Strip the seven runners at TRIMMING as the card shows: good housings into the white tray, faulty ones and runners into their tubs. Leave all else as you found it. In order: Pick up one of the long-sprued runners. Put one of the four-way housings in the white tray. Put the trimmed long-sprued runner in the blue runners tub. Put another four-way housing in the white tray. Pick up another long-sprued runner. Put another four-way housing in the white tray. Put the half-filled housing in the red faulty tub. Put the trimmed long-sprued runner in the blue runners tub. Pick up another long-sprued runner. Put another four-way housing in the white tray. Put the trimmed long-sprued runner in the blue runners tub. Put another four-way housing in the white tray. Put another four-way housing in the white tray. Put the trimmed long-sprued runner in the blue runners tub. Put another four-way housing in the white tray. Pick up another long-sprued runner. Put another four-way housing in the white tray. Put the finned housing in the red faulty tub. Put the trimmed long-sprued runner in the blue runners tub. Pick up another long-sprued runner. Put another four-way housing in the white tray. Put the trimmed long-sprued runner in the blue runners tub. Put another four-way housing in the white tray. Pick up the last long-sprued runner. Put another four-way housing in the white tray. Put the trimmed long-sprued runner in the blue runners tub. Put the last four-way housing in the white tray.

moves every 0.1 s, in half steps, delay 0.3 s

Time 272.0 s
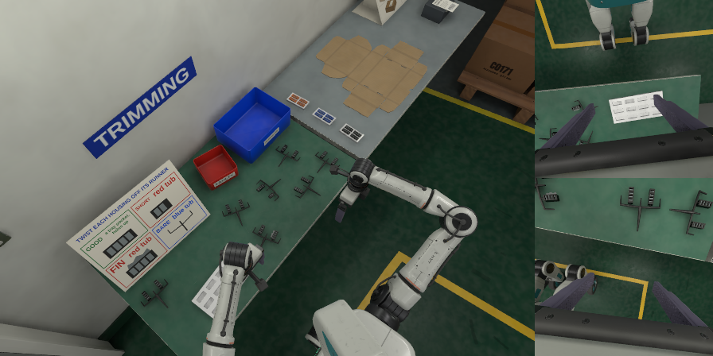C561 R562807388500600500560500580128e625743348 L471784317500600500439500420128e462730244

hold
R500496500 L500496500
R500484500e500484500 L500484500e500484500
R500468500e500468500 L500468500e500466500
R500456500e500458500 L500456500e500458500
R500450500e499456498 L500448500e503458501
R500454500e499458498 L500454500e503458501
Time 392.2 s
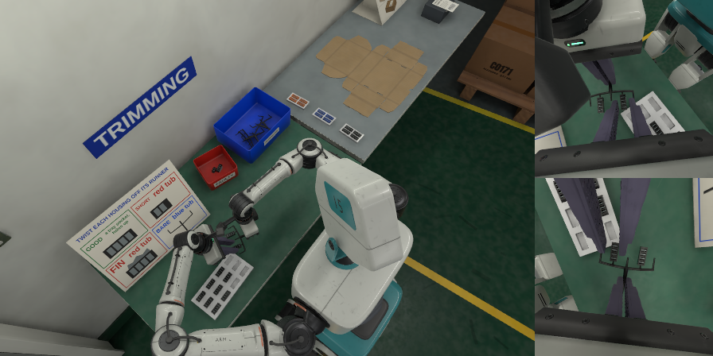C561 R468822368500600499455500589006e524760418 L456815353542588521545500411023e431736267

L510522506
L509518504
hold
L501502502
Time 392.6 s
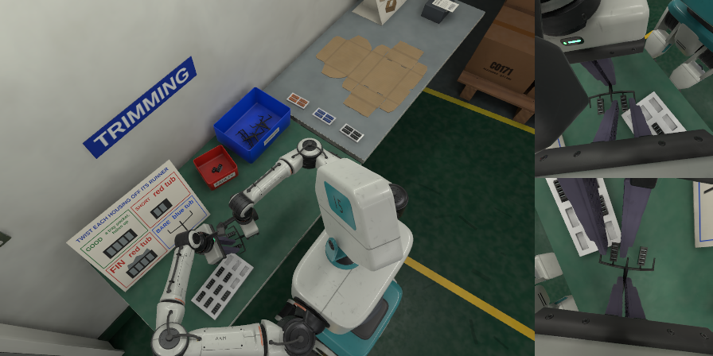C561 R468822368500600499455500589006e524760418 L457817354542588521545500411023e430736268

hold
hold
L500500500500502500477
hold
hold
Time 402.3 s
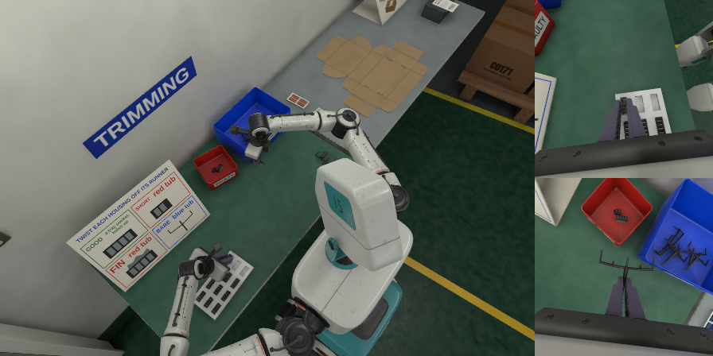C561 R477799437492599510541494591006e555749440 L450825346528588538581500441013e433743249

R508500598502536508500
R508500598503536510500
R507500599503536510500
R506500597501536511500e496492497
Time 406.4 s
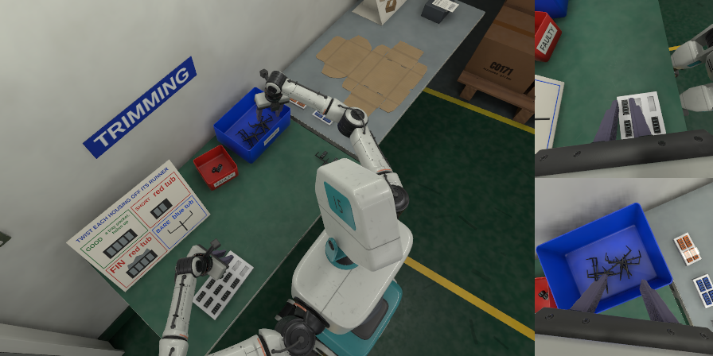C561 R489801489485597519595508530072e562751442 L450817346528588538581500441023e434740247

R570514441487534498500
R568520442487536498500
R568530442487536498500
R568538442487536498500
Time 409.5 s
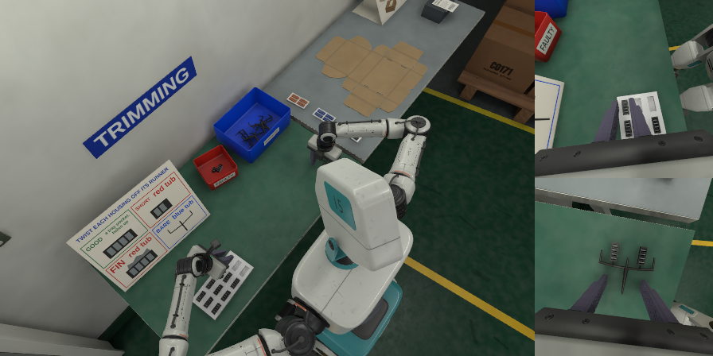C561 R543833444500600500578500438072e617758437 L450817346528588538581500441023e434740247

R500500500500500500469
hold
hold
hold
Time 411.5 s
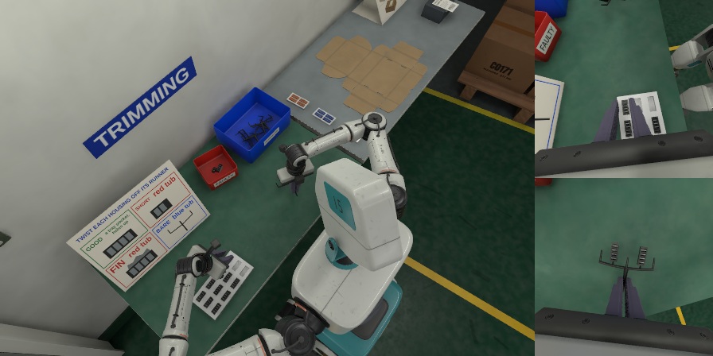C561 R511824412500600500589500545006e579761444 L450817346528588538581500441023e434740247

R432496430499430503500 L499498503500508500500
R433496432501430502500 L499494507498522501500
R433498432500430500500e414490456 L501492511498532501500
R433498432498430501500 L502490512498538501500
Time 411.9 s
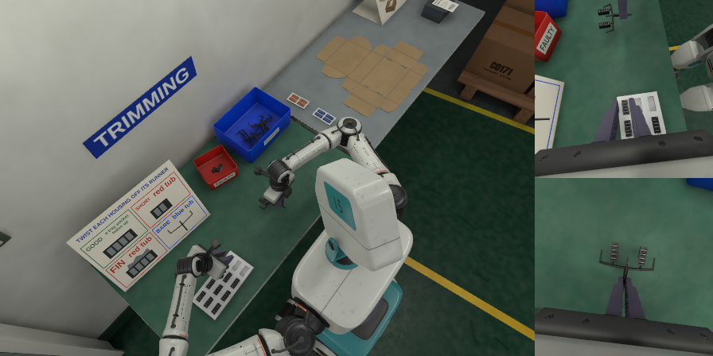C561 R497823397500600500553500585006e558762440 L450817346527588538581500441023e434740247

R433496432499432503500 L506492515500542500500
R434496434499432503500 L513494520502544499500
R443498442501440502500 L521496521501534497500
R458498457501456502500 L528500521500518500500
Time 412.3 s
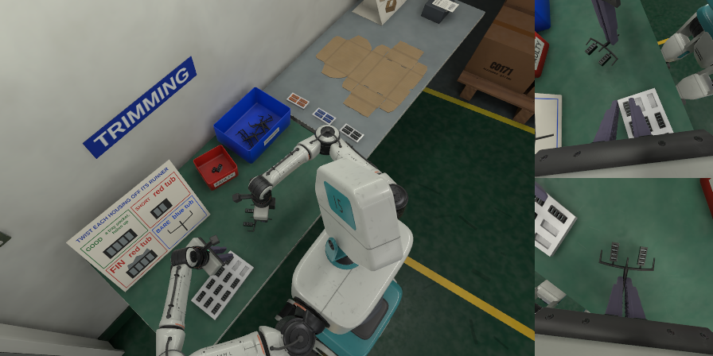C561 R482823381501600500502500600006e538761430 L450815348534589530566500425023e432740254

R475498475499474503500 L525504516500508500500
hold
R499500498
R500500500500500500500
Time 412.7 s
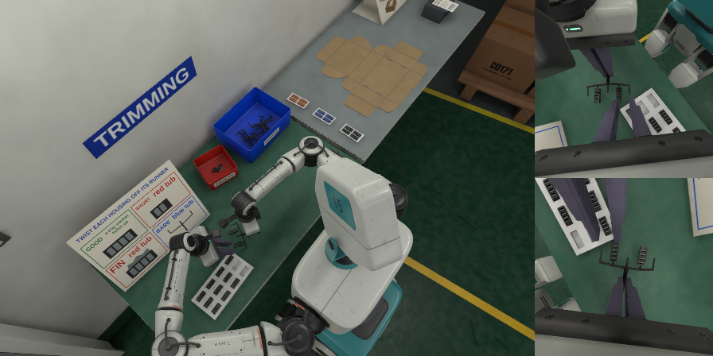C561 R470822370501600500462500593006e525760419 L453814352542588521546500411023e430740265

R500500500
L500500500
L504506503
L507518505502500499500e499500507
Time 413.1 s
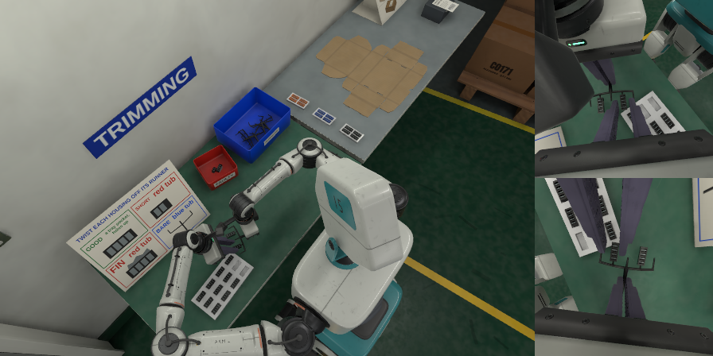C561 R468822368500600500455500589006e524760418 L456815353542588521544500410023e430740266

L510524506
L508520507
L507514505
hold
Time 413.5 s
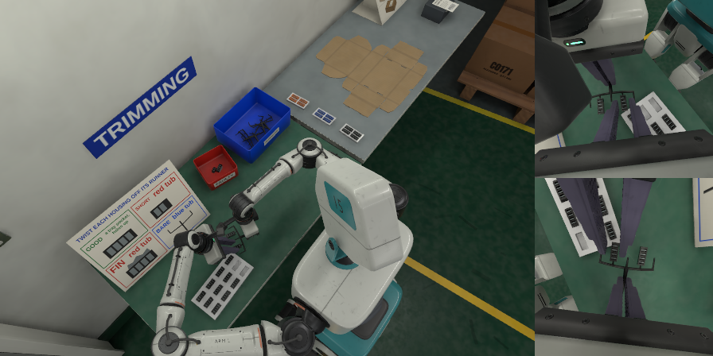C561 R468822368500600500455500589006e524760418 L457817354543588521545500410023e430740267

hold
hold
L500500500500500500477
hold
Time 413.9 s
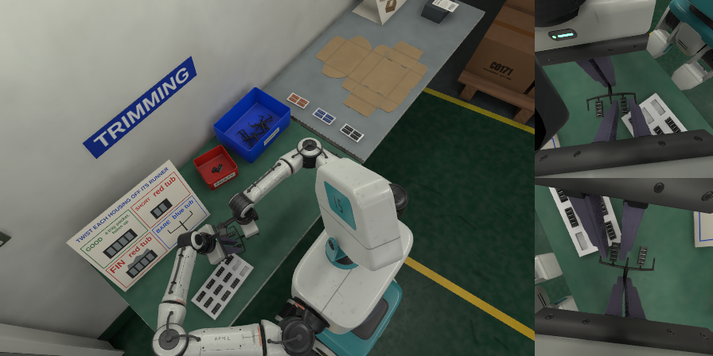C561 R468822368500600500455500590006e524760418 L458820355543588521545500410023e429741268

hold
hold
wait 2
L500500500494500497500
L500500500482500492500
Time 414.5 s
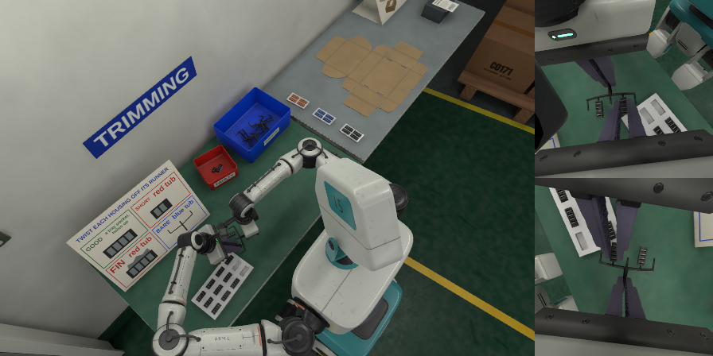C561 R468822368500600500455500590006e524760418 L458820355543588521545500410013e429741268

L498502501474500487500
L498502501472502486500
L500500500470502487500
L501500502472500486500
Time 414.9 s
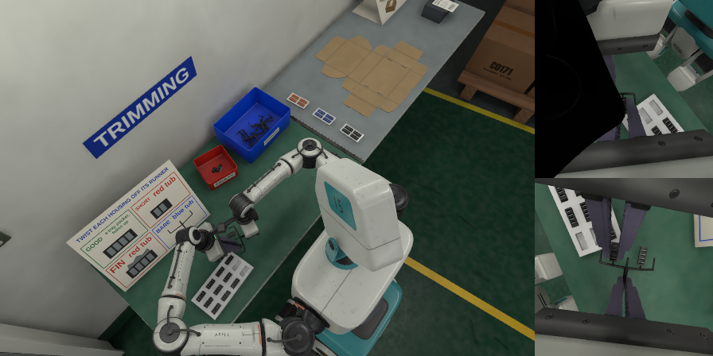C561 R468822368500600500455500590006e524760418 L458820355546588513544490411013e429741272

L492500493482496492500
L477498479495490503500
L474500469507482512500
L491508466514474517500e497480408
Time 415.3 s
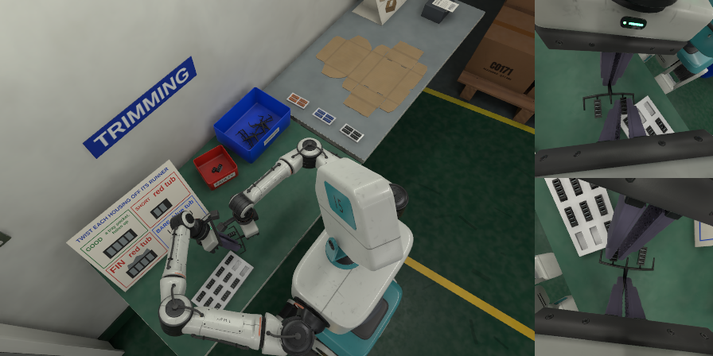C561 R468822368500600500455500590006e524760418 L458820355556583495542467415013e430743286

L506518465521464521500e505482385
L512524459527456524500
L514520463527456519500
L514514472523466512500
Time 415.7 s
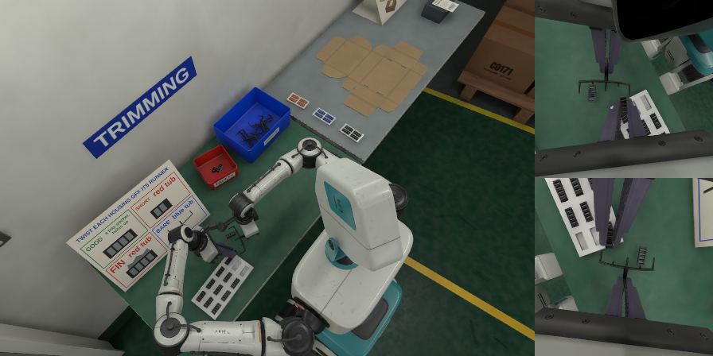C561 R468822368500600500455500590006e524760418 L454821349547588509558477422013e429741274

L511508483515480506500
hold
hold
hold
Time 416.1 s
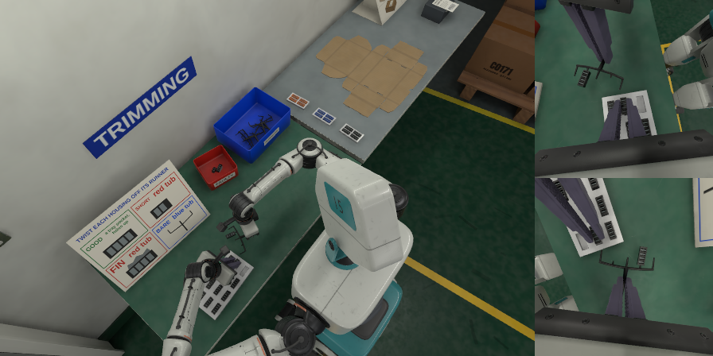C561 R468822368500600500455500590006e524760418 L457825341528589537580499440013e434741247

hold
L500510500
L500520500
L500522500
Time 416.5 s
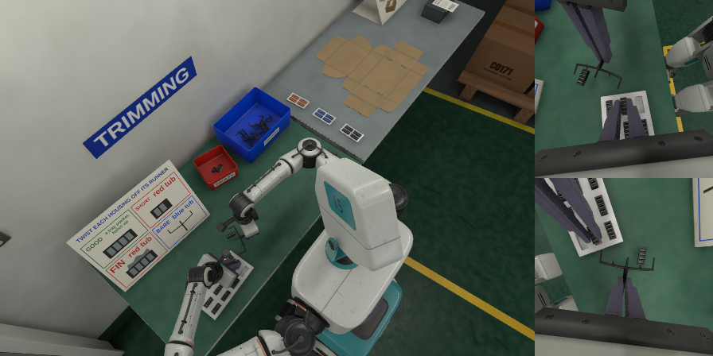C561 R468822368500600500455500590006e524760418 L457825341528588538581500441013e435742244

L500516500
L500508500501500502500
hold
hold
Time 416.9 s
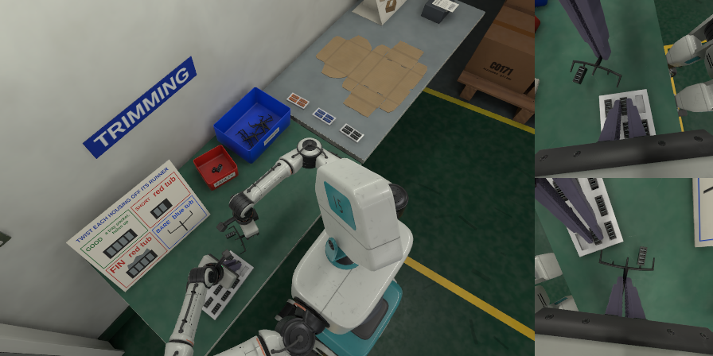C561 R468822368500600500455500590006e524760418 L457829341528588538581500441013e435743245

L500502500499500498510
hold
hold
hold
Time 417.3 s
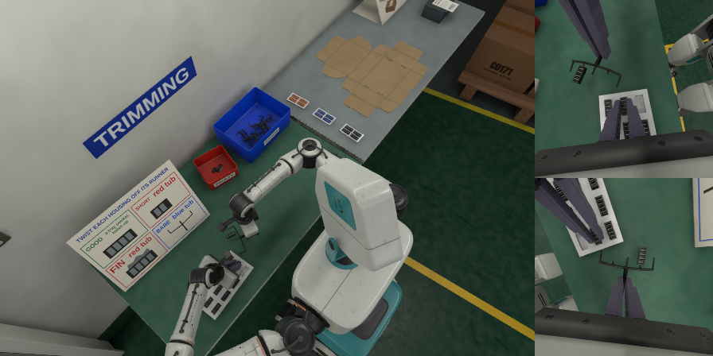C561 R468822368500600500455500590006e524760418 L457829341527588538581501441013e435744245

L500498500
L497478504498502501500
L492458511498506501500
L484460525501516502500e493478529
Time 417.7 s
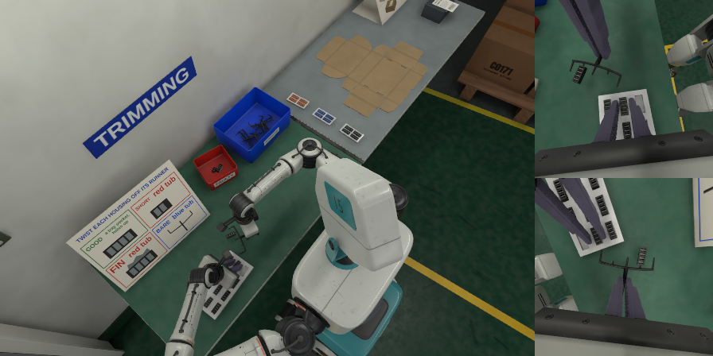C561 R468822368500600500455500590006e524760418 L457829341528588538581500441023e435744245

L477474538500524500500
L469476547498530501500
L467476552498532501500
L465474553500532500500
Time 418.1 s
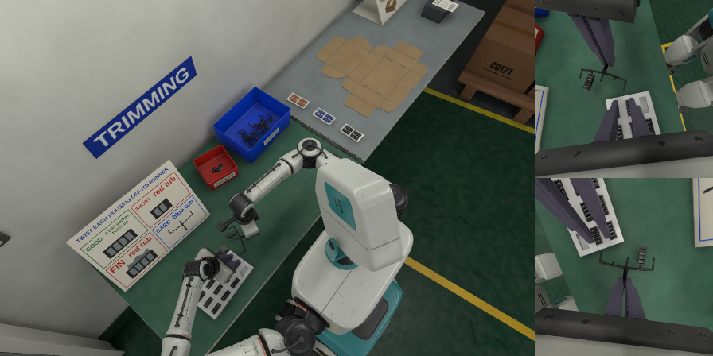C561 R468822368500600500455500590006e524760418 L455822345530589535575501434023e434741248

L467476552502532499500
L479480548502528499500
L492486543502522499500
L511496537502514499500
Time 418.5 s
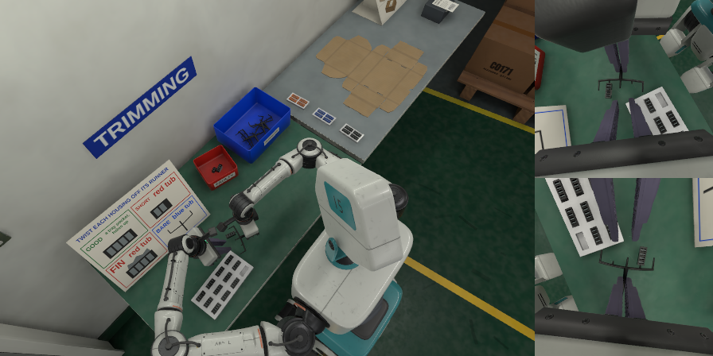C561 R468822368500600500455500590006e524760418 L448817355537589527560500420023e430739264

L527504528502506499500
L522504515
hold
hold
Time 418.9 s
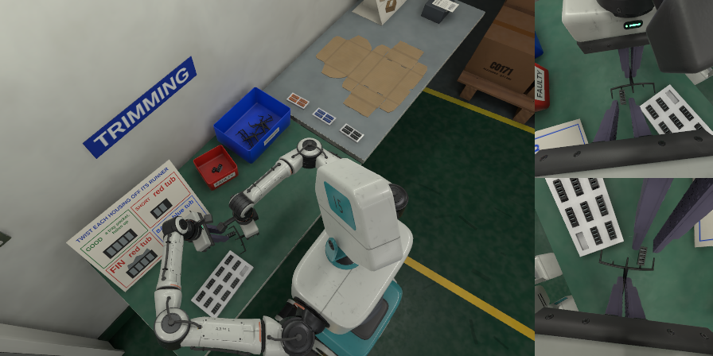C561 R468822368500600500455500590006e524760418 L448815365543588521544500410023e429740277

hold
L504512503502500499500e500498504
L510524506503500496500
L512526505
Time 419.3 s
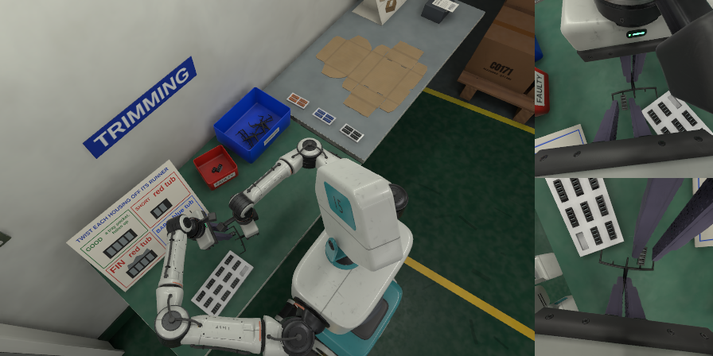C561 R468822368500600500455500590006e524760418 L450815366543588521544500410023e430741279

L507522505501500497500
L504512503501500497500
hold
hold
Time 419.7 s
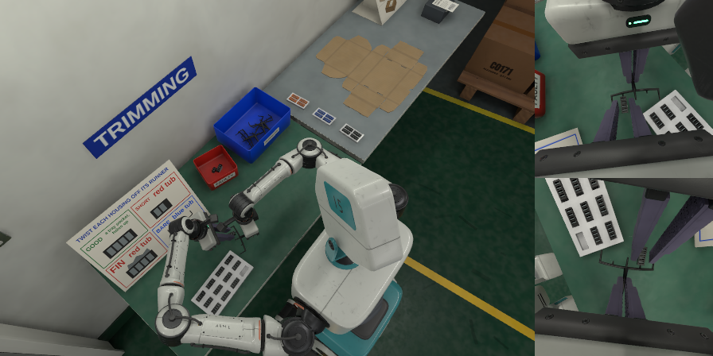C561 R468822368500600500455500590006e524760418 L451819367544587522544500410023e429742280

hold
L500500500500500500477
hold
hold
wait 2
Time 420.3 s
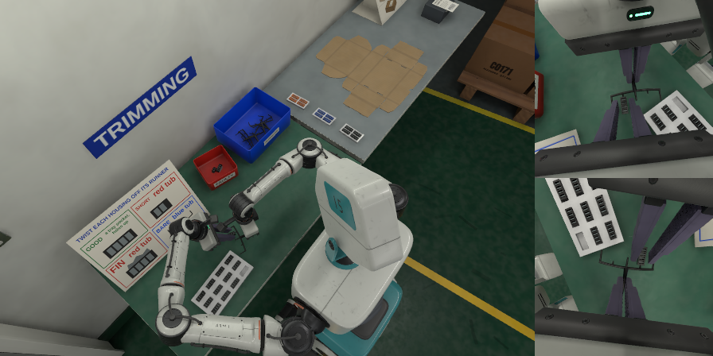C561 R468822368500600500455500590006e524760418 L452820367545586523545500410023e429743280

hold
L500500500494500497500
L500500500482502492500
L500502500473502488500
L501502502469502485500
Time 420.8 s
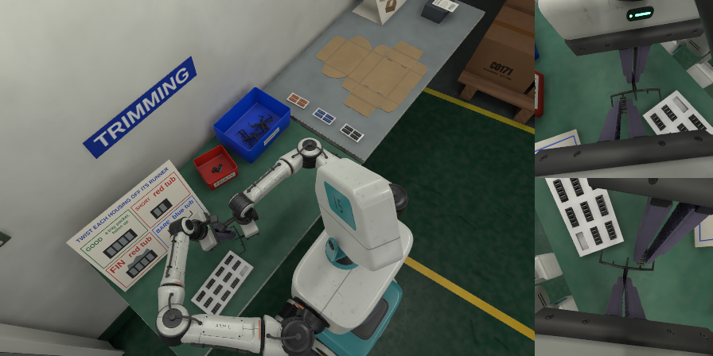C561 R468822368500600500455500590006e524760418 L452820367545586523545500410013e429743280

L499500503471500484500
L499500503473500488500
R508496507 L494488497479502491500
R522488522 L480466488
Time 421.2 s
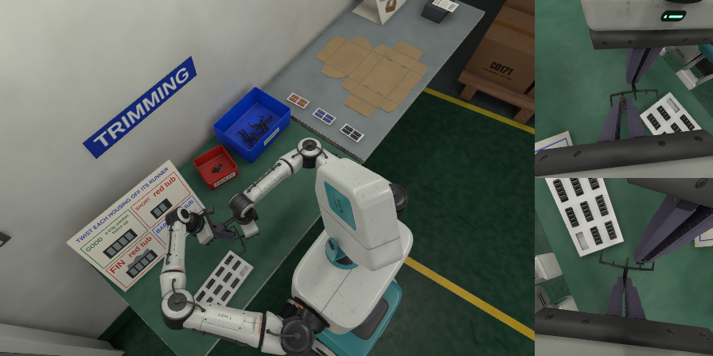C561 R468822368500600500455500590006e524760418 L452821367553585506543480412013e431745292

R525478546501500502500 L476456481500498500500
R513470568504500503500e537478539 L484466475503494505500
R503468583504500503500e539472538 L497488470505490509500
R498466592504500503500 L512506464506486511500e485472424
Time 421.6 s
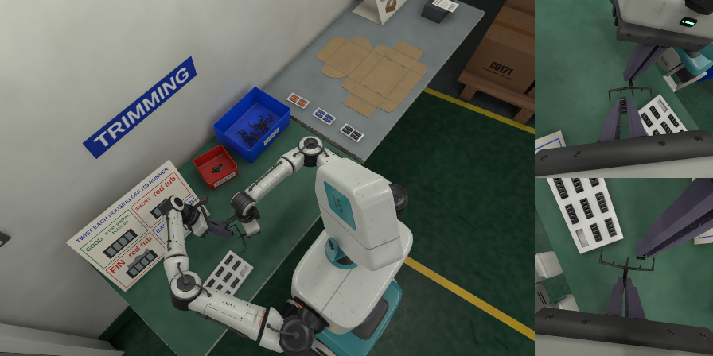C561 R470821370499600500455500590006e526760420 L449817367559580494540464416013e434747302

R499464597505500504500 L525518454509480513500
R499462597506500503500 L532524446511476517500
R499462597506500503500 L537528439514472517500
R499464597506500503500 L540530437515472515500
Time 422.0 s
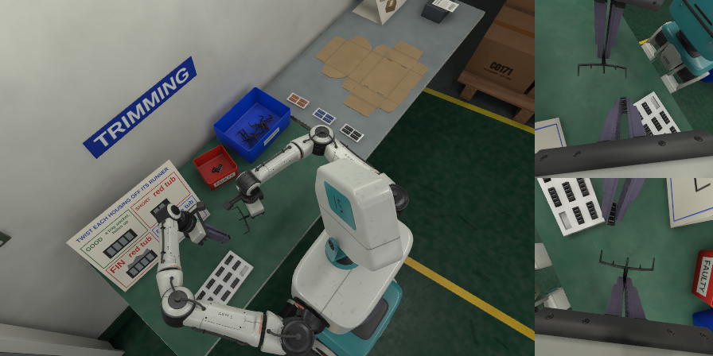C561 R472814387497600502455497589006e535755429 L449814360554584501548470418013e431741289

R499464597506500506500 L541528438517472514500
R497464598506500506500 L540528439516474512500
R498466599506500503500 L535524448514478508500
R498474599506500503500 L525518463512484505500e527530428
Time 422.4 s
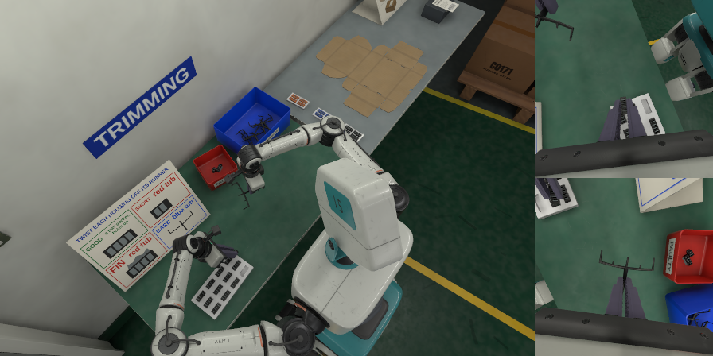C561 R472806409494600506455492589006e544751434 L456820347541589520567486428013e431738262

R499484601507502505500 L515510478506490503500
R498492604506502506500 L509504491
R498498604506500506500e520492507
R498500604506500506500
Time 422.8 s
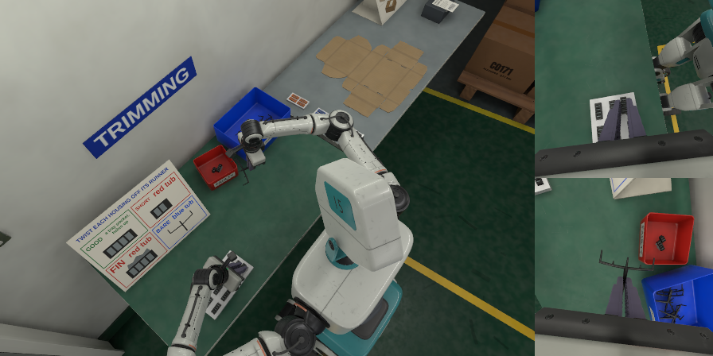C561 R471798431491599509455488589006e550748437 L463825336529588537580499440013e437743240

R498500604507500505500
R498500604507500505500
R497502602507500505500
R497500598507500505500
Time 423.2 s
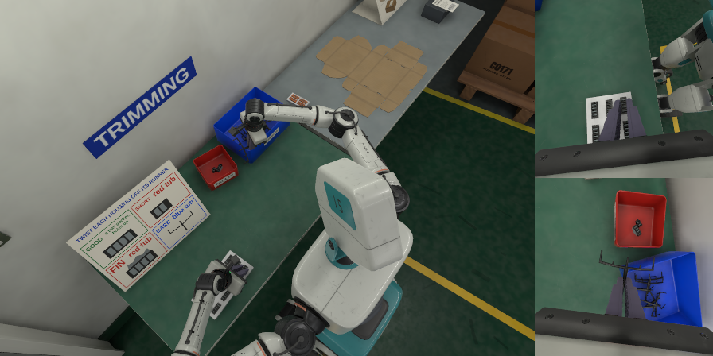C561 R471797451487598512456483588006e553746439 L464825335528588538581500441013e438744238

R496500584
R496500564505500504500
R497500536
R499500514
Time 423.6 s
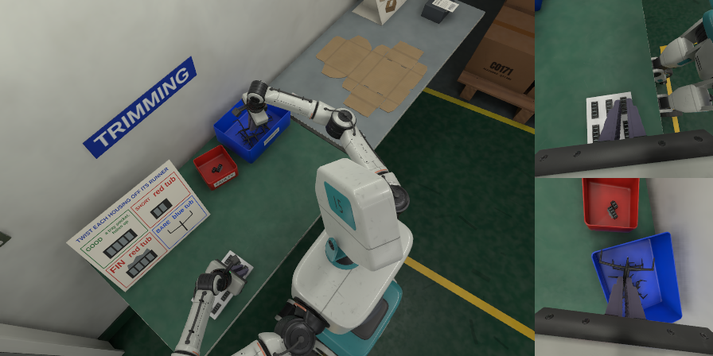C561 R471797476484597516457478588006e550746437 L464825335528588538581500441013e438744238

hold
hold
hold
R500530500 L498510501
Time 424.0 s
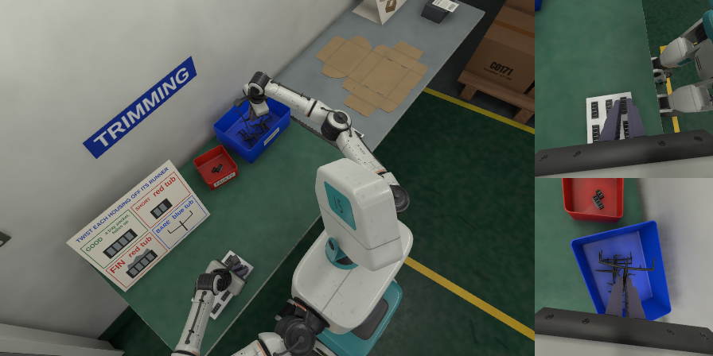C561 R471797485482597518457476587006e547746436 L464825335528588538581500441013e438744238

R497562499 L499520503
R497580499 L499520503
R499578498e512532505 L500514500501498502500
R500562500 L500508500
